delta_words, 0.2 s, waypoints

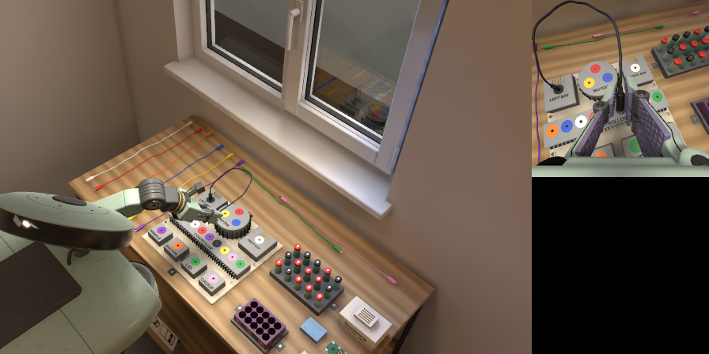R -108 1198 1004, 62 71 33, 46 0 -89, 12. Base. Camera 2170, 3 71 70, 100 -4 0

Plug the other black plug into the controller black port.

R left 18 down 41 near 2 tipaway 2 cw 14 tipright 6 close 2 B500500500
